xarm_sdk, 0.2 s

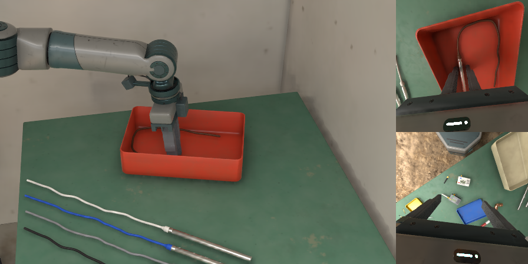R 634 127 1029, 0 0 -100, 0 100 0, 128. L 352 846 822, 10 3 -99, -29 96 -1, 25. Camera 871 -61 1727, -35 70 -63, 89 46 1
right.set_servo_cartesian([633.9, 127.1, 1029.0, -179.9, -0.1, -180.0])
right.set_gripper_position(850)
left.set_servo_cartesian([351.7, 845.7, 822.4, -179.7, 5.8, -162.9])
left.set_gripper_position(166)

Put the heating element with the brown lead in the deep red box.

right.set_servo_cartesian([633.6, 127.2, 1029.1, -179.9, -0.1, -180.0])
left.set_servo_cartesian([351.4, 845.4, 842.6, -179.7, 6.0, -162.9])
